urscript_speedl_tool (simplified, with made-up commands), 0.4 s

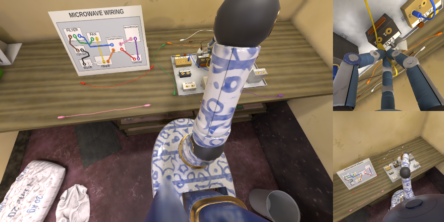R 240 493 579, -22 91 36, -45 -42 79, 1, tips 0 -15 145, 6 0 149, -5 -1 148. Base. Head -7 66. Camera 1455, 0 91 41, 100 0 0

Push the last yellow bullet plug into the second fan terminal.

speedl(in_tool([0.002, -0.003, 0.002, -0.06, -0.01, -0.01]), a=5)
rq_move(247)
set_thumb([0.000, 0.000, 0.000])
set_index([0.000, 0.000, 0.000])
set_middle([0.000, 0.000, 0.000])
set_base([0.000, 0.000, 0.000])
set_head([0.00, 0.00])
